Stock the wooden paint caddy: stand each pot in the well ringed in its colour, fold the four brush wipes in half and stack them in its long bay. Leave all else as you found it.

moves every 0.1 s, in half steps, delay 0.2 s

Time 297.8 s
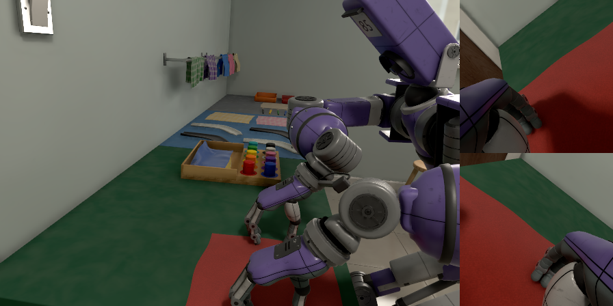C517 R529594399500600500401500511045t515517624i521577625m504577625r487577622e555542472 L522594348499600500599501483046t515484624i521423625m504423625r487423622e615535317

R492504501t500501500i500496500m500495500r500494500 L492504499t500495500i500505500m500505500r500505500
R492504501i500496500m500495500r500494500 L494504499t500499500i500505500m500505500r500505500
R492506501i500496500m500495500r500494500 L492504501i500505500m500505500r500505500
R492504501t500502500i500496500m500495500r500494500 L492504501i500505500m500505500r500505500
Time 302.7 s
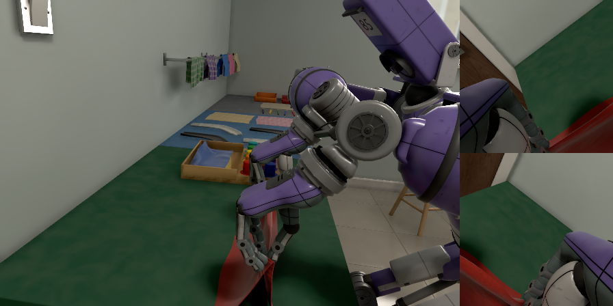C517 R523569401497600501401497511000t516533623i521544624m505542623r487547622e555524474 L516568350497600500599503483000t516469624i521456623m504457623r487453622e610535317

R464456552 L464456552
R459464560500500498500 L459462560
R456470563 L456468563
R454470565 L454472565
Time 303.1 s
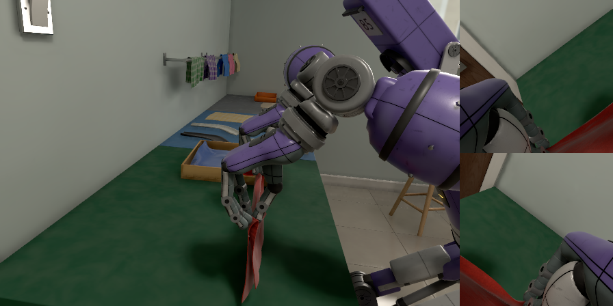C517 R517559410498600500401497511000t516534623i521544624m505542623r487547622e556514481 L510558359497600500599503483000t516469624i521456623m504457623r487453622e599534319

R458472566 L456472565
R460474570 L460474570
R461478574 L463478574
R467484575 L467482575
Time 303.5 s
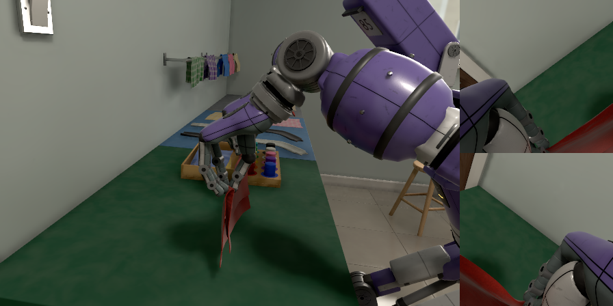C517 R508553424498600500401498511000t516534623i521544624m505542623r487547622e556513492 L501552372497600500599503483000t516469624i521456623m504457623r487453622e584532325

R471486577 L471486577
R475490580 L475488580500498500500e442480546
R477494580 L479492580
R478496582 L478492582
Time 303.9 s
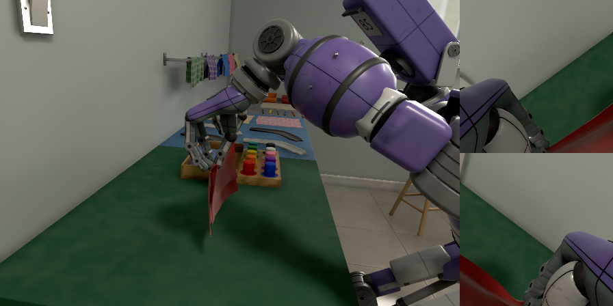C517 R501549439498600500401498511000t516534623i521544624m505542623r487547622e557513504 L494549388498600500599502483000t516469624i521456623m504457623r487453622e570530333

R478496582 L478496582
R478494582498500500500 L478496582498500500500
R480496584 L480494582
R482498585e524506555 L482494583e459484560
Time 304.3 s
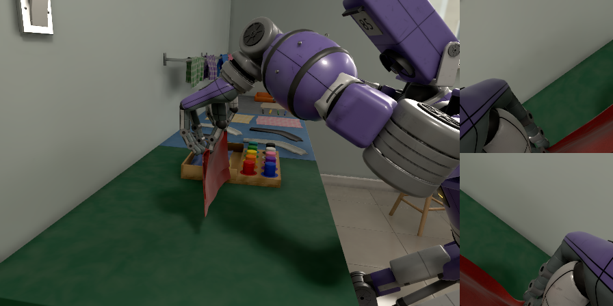C517 R497548456498600500401498511000t516534623i521544624m505542623r487547622e560515516 L490547405498600500599502484000t516469624i521456623m504457623r487453622e559527343

R484498583e525504549 L486494583e467482561
R488496583e528506552 L490494583e469482563
R495498582498498502500e532510556 L497494582500498502500
R501502583 L501498583
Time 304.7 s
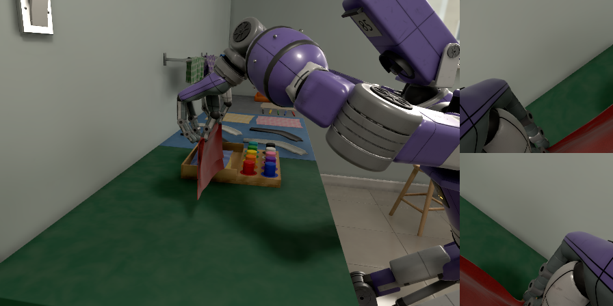C517 R493548473498600500401499511000t516534623i521544624m505542623r487547622e564517527 L487546422498600499599502484000t516469624i521456623m504457623r487453622e550524356

R507502583 L507498583498500502500
R512500584 L512498584
R517502582498500500500 L517496582498500500500
R519504583 L520496585
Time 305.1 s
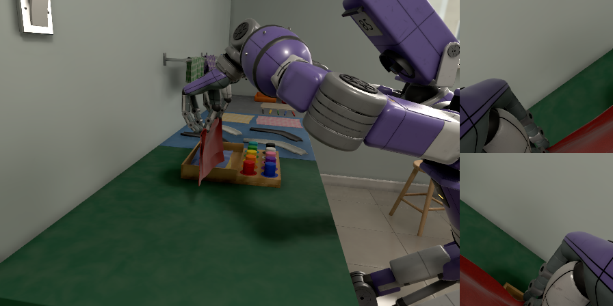C517 R494548490498600499400498510000t516534623i521544624m505542623r487547622e571519538 L487545439497600498599502485000t516469624i521456623m504457623r487453622e545521369

R519504583498500500500e547510546 L521496583498498500500e492480570
R517504582498500500500e547510544 L519498581
R519502583e546512540 L519496581498500502500
R519504583498498500500e546514538 L519498583
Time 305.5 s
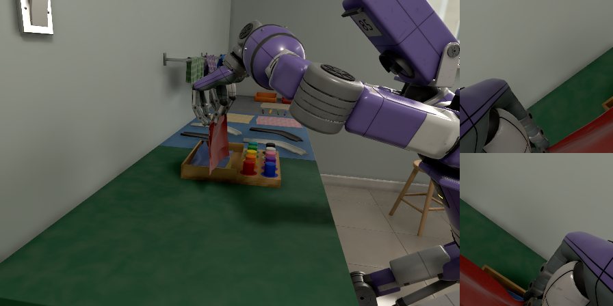C517 R497549507498600497400498510000t516534623i521544624m505542623r487547622e580523548 L491545456498600497599502485000t516469624i521456623m504457623r487453622e541519383

R519504583498498500500e544512533 L519498583498500500500
R517504580e541510529 L519498581498500500500
R517504576498500500500e539510525 L519496579
R516502570 L518498571498500502500
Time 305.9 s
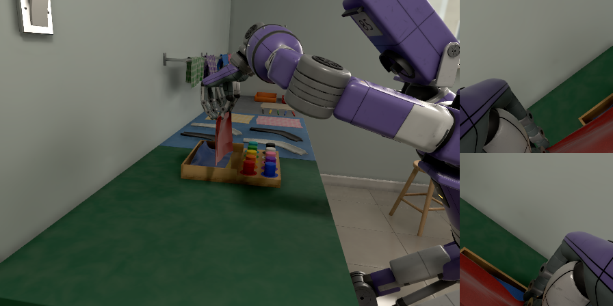C517 R501549524498600496400498509000t516534623i521544624m505542623r487547622e589525556 L495544473498600495599502485000t516469624i521456623m504457623r487453622e541516399

R515502564 L515498564
R512504556498500500500 L512500556e518488556
R510502550 L510498550500498500500e522478551
R509502541 L511496542
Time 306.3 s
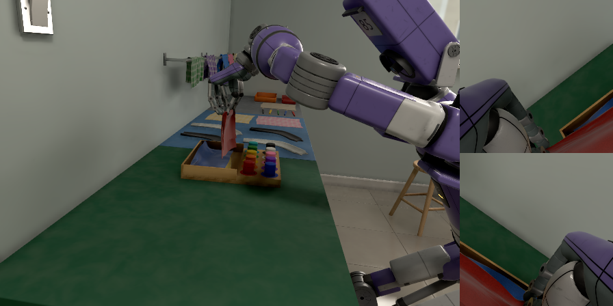C517 R504550538498600495400498509000t516534623i521544624m505542623r487547622e596527560 L498544487497600494599502485000t516469624i521456623m504457623r487453622e544514414

R508500533 L510496535
R505502527 L507500527
R504502521 L504500521
R503502510 L501500510
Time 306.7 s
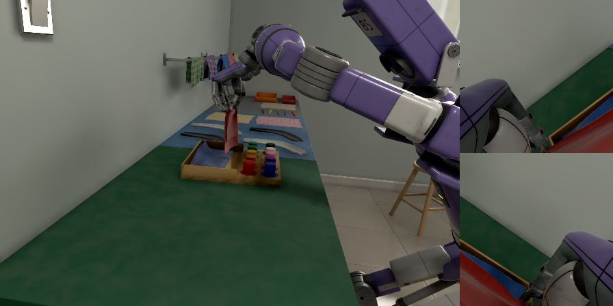C517 R506550546498600494400498509000t516534623i521544624m505542623r487547622e600528562 L500543495497600494599502486000t516469624i521456623m504457623r487453622e548511423

hold
hold
hold
hold
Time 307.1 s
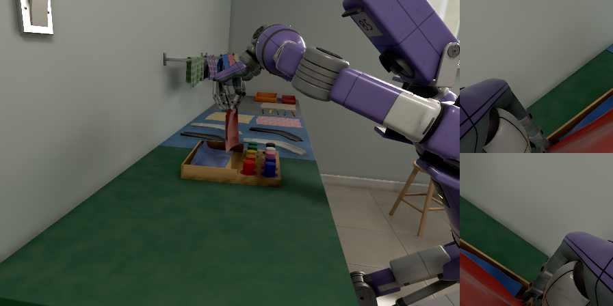C517 R507551548498600494400498509000t516534623i521544624m505542623r487547622e601529563 L500544497497600494599502486000t516469624i521456623m504457623r487453622e549512426

L500500500498500500500t504460480
hold
hold
hold
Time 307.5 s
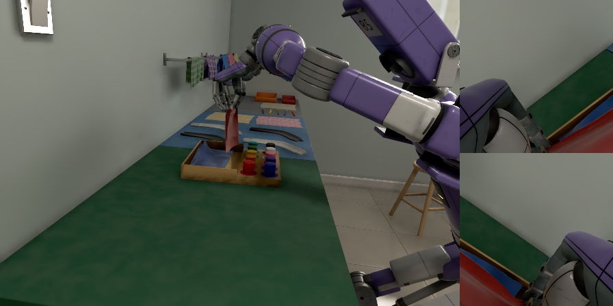C517 R506551548498600494400498509000t516534623i521544624m505542623r487547622e601529563 L500544497497600493599502486000t517469624i521456624m504457623r487453622e549512426

R498502500 L500506498502500500500
R496506500500498500500 L498514498
R494510497502498500500 L496522496502498500500
R494512497 L496524496502498498500
R494512497504498500500 L498524496
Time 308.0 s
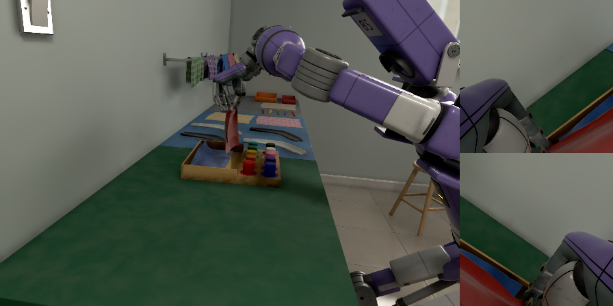C517 R506551548498600494400498508000t516534623i521544624m505542623r487547622e600529563 L500545497497600494599502486000t517469624i521456624m504457623r487453622e548512425

R494512497 L498524496502498500500
R494512497502498500500 L498526496504498500500
R494512497502498500500 L496526496
R494512497504498498500 L496526498502498498500
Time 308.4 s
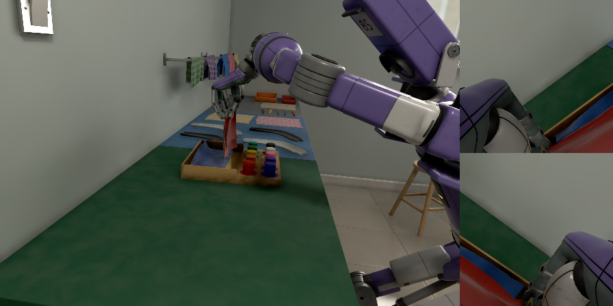C517 R505554547498600496400498507000t516534623i521544624m505542623r487547622e600530562 L500550496498600495599502488000t517469624i521456624m504457623r487453622e547515423

R496514498 L496526498502498498500
R496516498502500500500 L498524498504500500500
R498516498502500500500 L498526496504500500500
R498516498504500500500 L498526498e495510491
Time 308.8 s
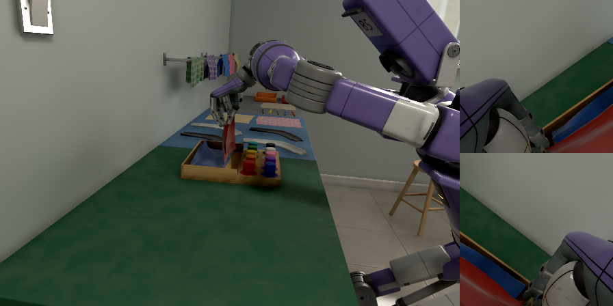C517 R504556547498600498400499506000t516534623i521544624m505542623r487547622e599530562 L499555495498600497599501489000t517469624i521456624m504457623r487453622e545518422

R498518498 L498524498502500500500e495508491
R500518498e504500502 L500520498e497506492
R502516498 L502520498
R504510498 L502516498
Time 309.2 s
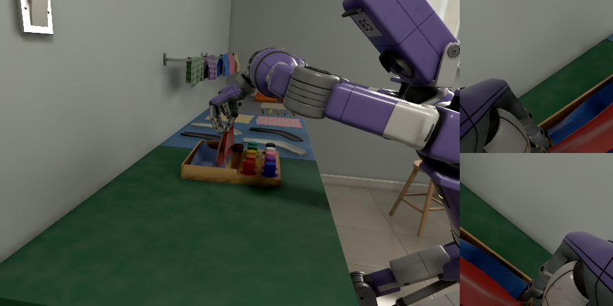C517 R503560546498600500400498506000t516534623i521544624m505542623r487547622e599532562 L499560495498600499599502489000t517469624i521456624m504457623r487453622e544521419

R506518499 L504520498500500498500
R502512500 L502514500
R502508500 L504510500
R502504500 L502506500
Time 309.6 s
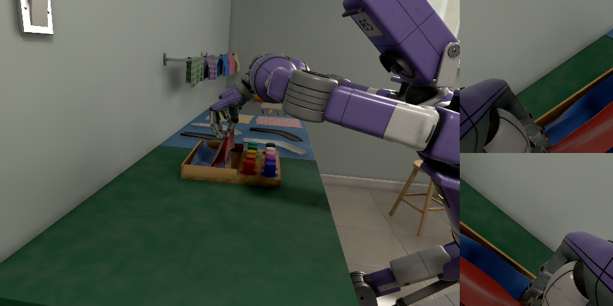C517 R504563546498600500400498506000t516534623i521544624m505542623r487547622e600532563 L499564495498600500599502489000t517469624i521456624m504457623r487453622e543523418

hold
hold
hold
hold
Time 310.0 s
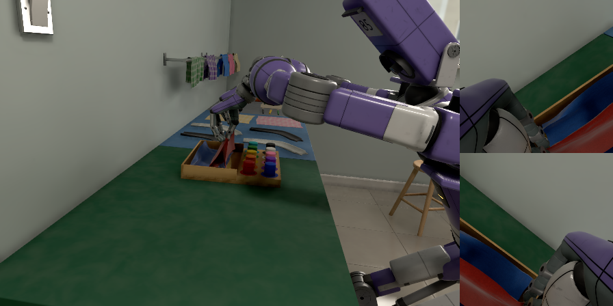C517 R504564546498600500400498506000t516534623i521544624m505542623r487547622e601532563 L500566495498600500599502489000t517469624i521456624m504457623r487453622e543523418

hold
hold
hold
hold
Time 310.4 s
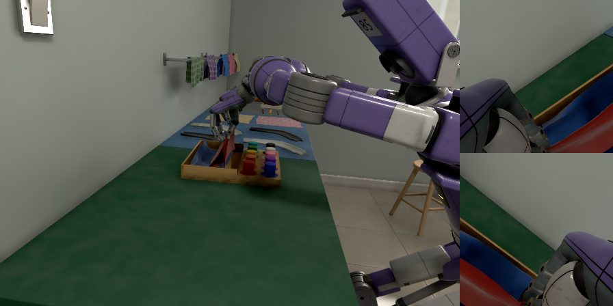C517 R504564546498600500400498506000t516534623i521544624m505542623r487547622e601532563 L500566495498600500599502489000t517469624i521456624m504457623r487453622e543523418

R500494500 L502494500
R502486500502498500500 L504488498
R502480498 L504482498
R504478498 L504478498500498500500
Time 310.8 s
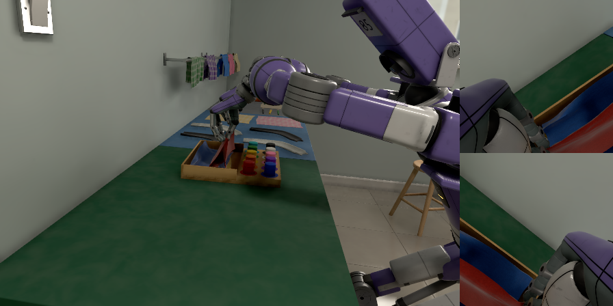C517 R504564546498600500400498506000t516534623i521545624m505542623r487547622e601532563 L500565495498600500599502489000t517469624i521456624m504457623r487453622e543523418

R504478500 L506478501
R504480500500498500500 L508480501500498500500
R504482500 L510484499500498500500
R504484498498498500500 L510486499500496500500
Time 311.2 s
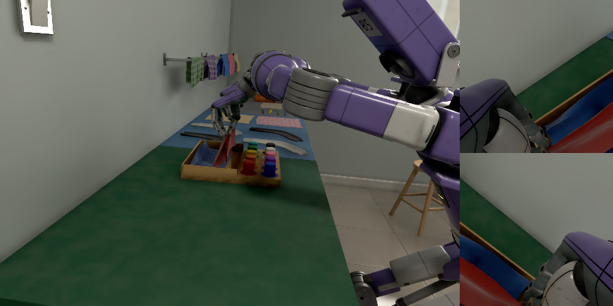C517 R505559546498600501400498505000t516534623i521545624m505542623r487547622e600531563 L501561495498600500599502490000t517469624i521456624m504457623r487453622e543521418

R506488501500498500500 L510488499
R506492501500496500500 L510490501500498500500
R506494501 L508492499500498500500
R504494500 L506494499
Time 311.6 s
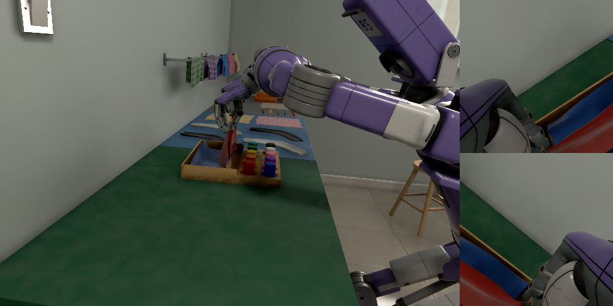C517 R506556546498600500400498503000t516534623i521545624m505542623r487547622e601530563 L503558494498600500600502492000t517469624i521455624m504457623r487453622e544520418

hold
hold
hold
hold
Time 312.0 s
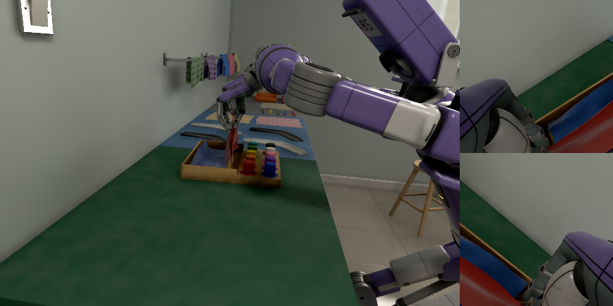C517 R507555546498600500400498502000t516534623i521545624m505542623r487547622e601530563 L504557494498600500600502493000t517469624i521455624m504457623r487453622e544519418

hold
hold
hold
hold
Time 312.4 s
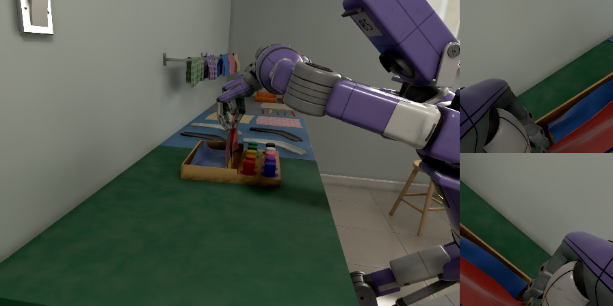C517 R507555546498600500400498502000t516534623i521545624m505542623r487547622e601530563 L504557494498600500600502493000t517469624i521455624m504457623r487453622e544519418

hold
hold
hold
hold
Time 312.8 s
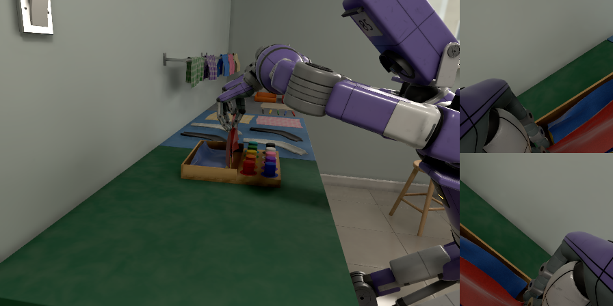C517 R507555546498600500400498502000t516534623i521545624m505542623r487547622e601530563 L504557494498600500600502492000t517469624i521455624m504457623r487453622e544519418

hold
hold
hold
hold
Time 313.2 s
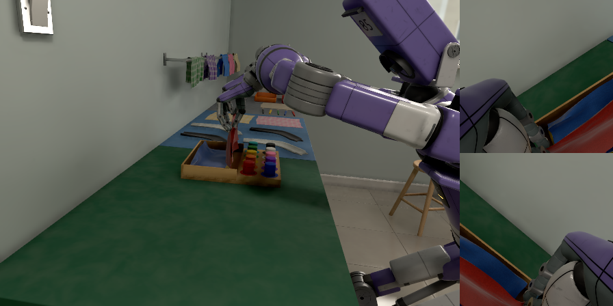C517 R507555546498600500400498502000t516534623i521545624m505542623r487547622e601530563 L504557494498600500600502492000t517469624i521455624m504457623r487453622e544519418

hold
hold
hold
R504498498 L506496499
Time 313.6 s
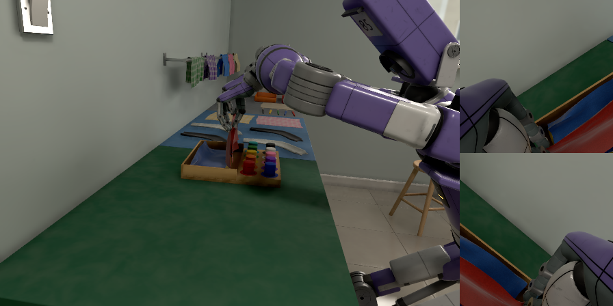C517 R507555546498600500400498502000t516534623i521545624m505542623r487547622e601530563 L504557494498600500600502492000t517469624i521455624m504457623r487453622e544519418

R508496497 L510494497
R513496495 L512496497
R511500495 L508502497
R508508499 L506508497
R506514499 L504514498
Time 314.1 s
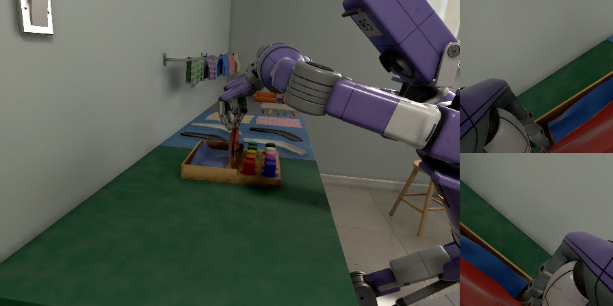C517 R508555545498600500400498502000t516534623i521545624m505542623r487547622e602530563 L506556494498600500600502492000t517469624i521455624m504457623r487453622e544518418

R504516498 L502518498e496502496
R500518498 L500520500
R498518500 L498518500
R498518502 L496518500
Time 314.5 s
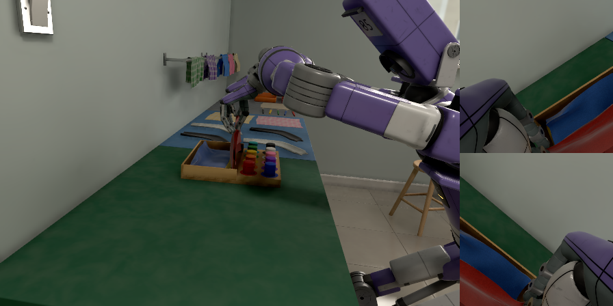C517 R510557545498600500400498502000t516534623i521545624m505542623r487547622e604531564 L507559494498600500600502492000t517469624i521455624m504457623r487453622e543519417

R496518502 L496516500500502500500
R496516500500502500500 L496516500
R496514500 L496514502
R498512500 L496512502
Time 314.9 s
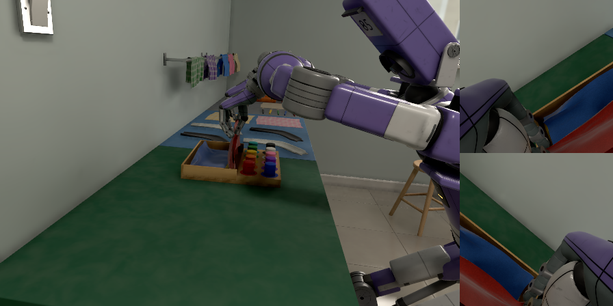C517 R509560545498600500400498502000t516534623i521545624m505542623r487547622e604532564 L506562494498600500600502492000t517469624i521455624m504457623r487453622e543521416

R498512502 L496510502
R498510500 L496508500
R498508500 L498506500
hold
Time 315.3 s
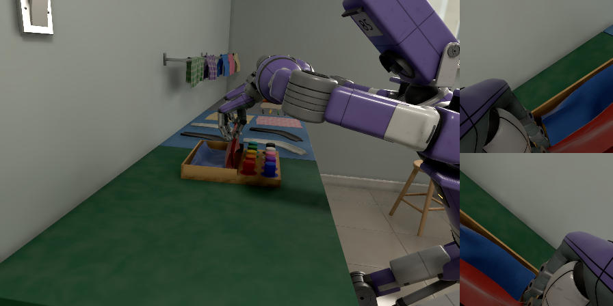C517 R509563545498600500400498503000t516534623i521545624m505542623r487547622e604533564 L505565494498600500600502492000t517469624i521455624m504457623r487453622e543522417

hold
hold
hold
hold
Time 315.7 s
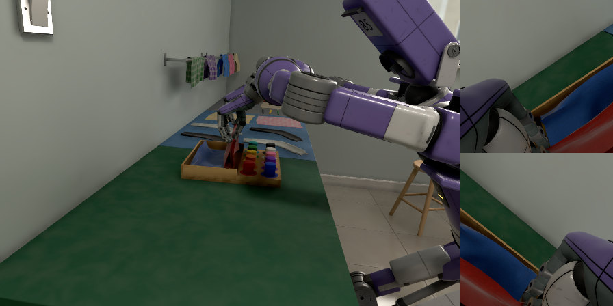C517 R508564545498600500400498503000t516534623i521545624m505542623r487547622e604533564 L505566494498600500600502492000t517469624i521455624m504457623r487453622e542523417

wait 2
R498506502 L498506500
R494514501 L494514501
R488522501e492498497 L490522501
R484522502500498500500 L488524503500498502500
R479520504500498502500 L482522502
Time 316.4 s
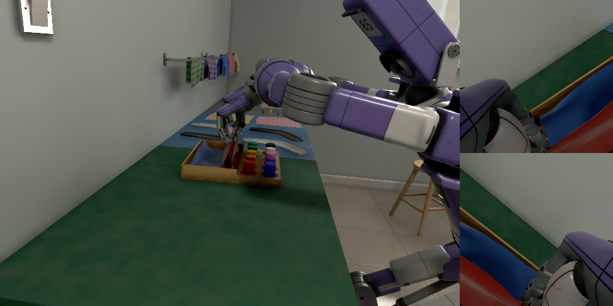C517 R508566545498600500400498503000t516534623i521545624m505542623r487547622e604534564 L504568494498600500600502492000t517469624i521455624m504457623r487453622e542524417

R477520503500498504500 L477520503500498504500
R475518503501500506500 L476518501502498504500
R473516503501498506500 L475518503501498506500
R473516503501498506500 L477516503501500508500
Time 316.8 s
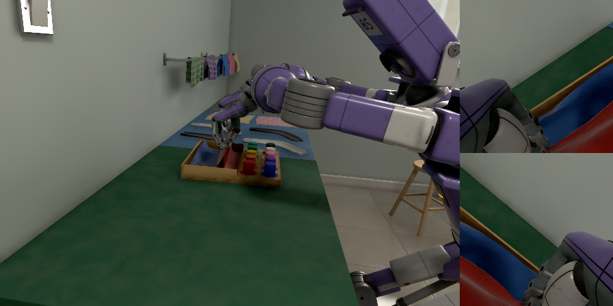C517 R503570546497600500400497502000t516534623i521545624m505542623r487547622e601534563 L500572494496600500600504493000t517469624i521455624m504457623r487453622e542526418

R473516503499500508500 L477518503499500508500
R475518503499500508500 L477518503501500508500
R475518505501498508500 L477518503501498508500
R477518505501498508500 L477516503501498508500e499522508
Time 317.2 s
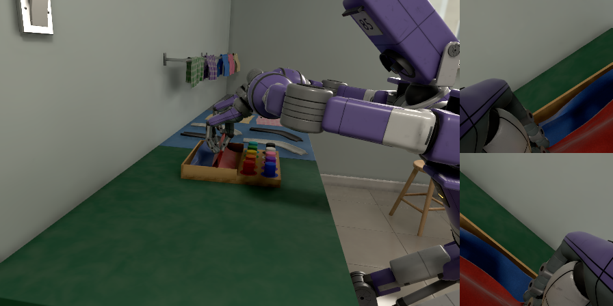C517 R498574547492600500400492501000t516534623i521545624m505542623r487547622e599536562 L495576495491600500599509493000t517469624i521455624m504457623r487453622e542529419

R479516504501500510500e494506497 L479516504499500508500e499524508
R482514502501500510500 L484516502499500508500
R484512502501500508500 L486512502501500508500
R486514502499500506500 L488512503501500506500
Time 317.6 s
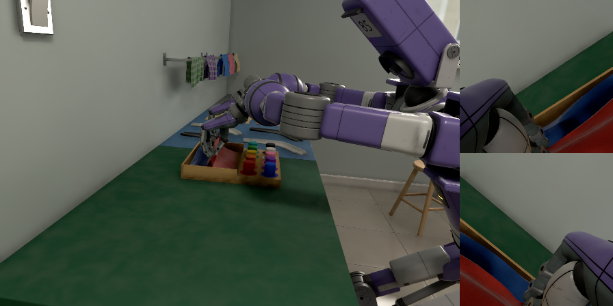C517 R493577547486599501401486500000t516534623i521544624m505542623r487547622e597538562 L491579496486599500599514494000t517469624i521455624m504458623r487453622e542533421

R488510503499500506500 L488512503501500506500
R492506501
hold
R500500500
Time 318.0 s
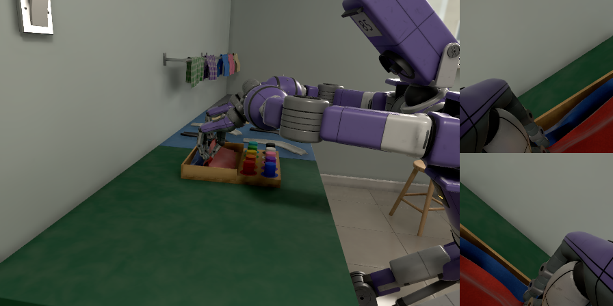C517 R490579548482598501402482500000t516534623i521544624m505542623r487547622e596539561 L488581496481598501598519494000t517468624i521455624m504458623r487453622e543535421

hold
L498500500
R498506500500500502500 L498506500500500502500
R496512500499500506500 L496512500500500504500e500516500
R496516500499500506500 L496514500499500506500e500522500
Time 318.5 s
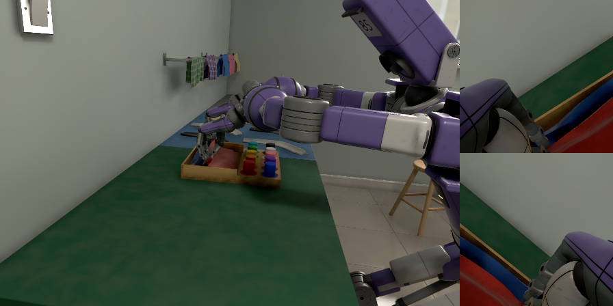C517 R490580548481598501402481500000t516534623i521544624m505542623r487547622e596539561 L488581496481598501598519494000t517468624i521455624m504458623r487453622e543535421

R496514500501500506500 L494512499499498506500e502520500
R496512498501500506500 L496512500499500506500
R496510498 L498510500501500506500
R498508500 L498508498
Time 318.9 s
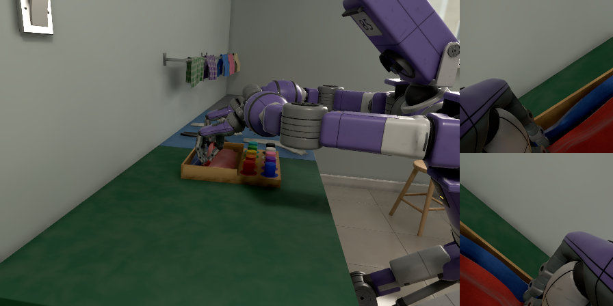C517 R489582548477597501403477500000t516534623i521544624m505542623r487547622e597540561 L487584496477597500597523495000t517468624i521455624m504458622r487453622e543538421

R500504500500500502500
R500500500 L500500500
hold
hold
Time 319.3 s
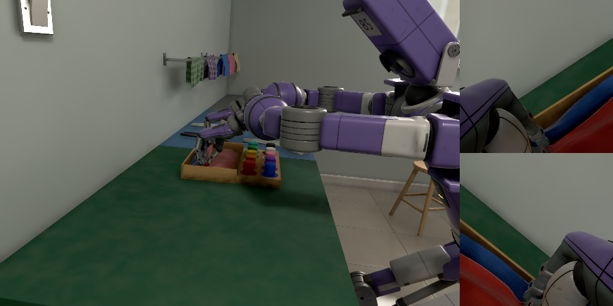C517 R488584548475597501403475500000t516534623i521544624m505542623r487547622e597541561 L486585496475597501597525495000t517468623i521455624m504458622r487453622e543540421

hold
Rt504534484i497483491m500496497r500502500 Lt503465483i497518490m501504497r500497500
R502498500t501515494i500504500m499511501r500508500 L502498500t500483494i500497500m500488502r499488501
R502496500t500492501i501524503m499524503r499527502 L502496500t499506500i500476503m499476503r499477502
R502494500500500498500t499482501i501530502m499527502r500526500 L502494500498500498500t499518501i500472501m500472503r500475500
R502492500t499477503i499525500m499519501 L502492498t499523503i499476500m501481501r501483499
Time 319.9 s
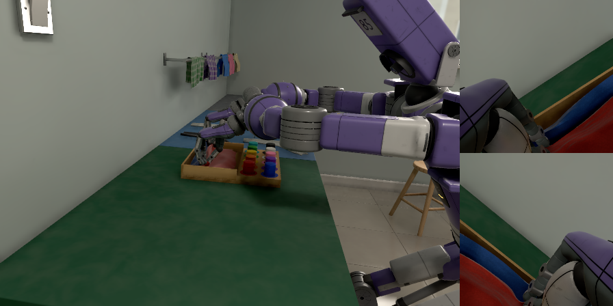C517 R488583547475597501403475500000t516535623i521546624m506545623r487550622e597541561 L486585496475597501597525495000t516466623i521453624m503456623r487449622e543540421

R502490500t499487501i499514499m500513500r501508498 L502490500500500498500t499513501m501486500r501491498
R502488500500500498500t500496500 L502488500500500498500t500504500
R502484498500500496500i500501499 L502484500500500496500i500499500m500496500
R500476498499500494500 L502476500501500494500
